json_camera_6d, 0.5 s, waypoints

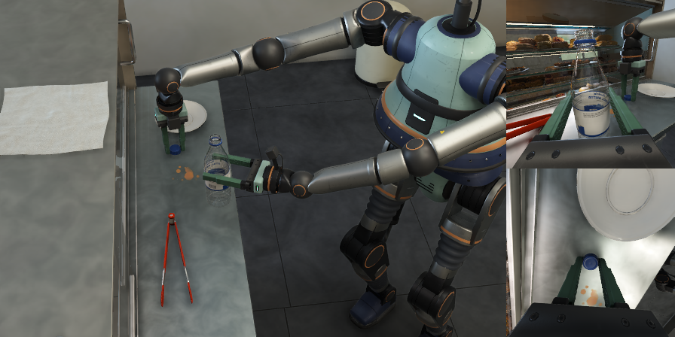R -216 -57 2016, 1 73 69, 96 -21 21, 31. L -101 -4 1813, -96 -19 21, 28 -66 69, 62. Camera 1352, -1 -73 -69
{"right": {"position": [-0.216, -0.057, 2.016], "rotation": [-0.295, -0.653, 0.698, 0.955, -0.208, 0.210], "gripper": 0.031}, "left": {"position": [-0.101, -0.004, 1.813], "rotation": [-0.007, -0.723, -0.690, 0.284, -0.663, 0.692], "gripper": 0.062}}

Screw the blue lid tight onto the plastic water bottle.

{"right": {"position": [-0.215, -0.076, 1.994], "rotation": [-0.426, -0.617, 0.661, 0.905, -0.297, 0.306], "gripper": 0.021}, "left": {"position": [-0.101, -0.003, 1.813], "rotation": [-0.008, -0.725, -0.689, 0.284, -0.662, 0.693], "gripper": 0.060}}
